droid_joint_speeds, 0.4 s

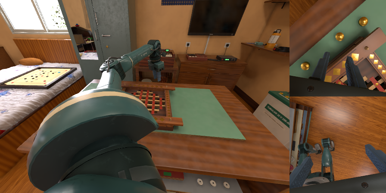R joints -7 130 35 98 -45 103 -151, 350 -329 1141, 0 0 -100, 0 -100 0, 110. L joints 75 80 -59 58 -98 92 -17, 423 669 908, 18 1 -98, 11 -99 1, 34. Torso joints 285. Base. Head 66 35. Camera 66 80 1230, 34 75 -57, 91 -41 0

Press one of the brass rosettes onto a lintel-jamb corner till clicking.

[0.00, 0.00, 0.00, 0.00, 0.00, 0.00, 0.00, 0.00, -0.10, -0.09, -0.02, -0.05, -0.03, -0.23, 0.32, 0.69, 0.000, 0.000, 0.000, 0.000, 0.00, 0.00]
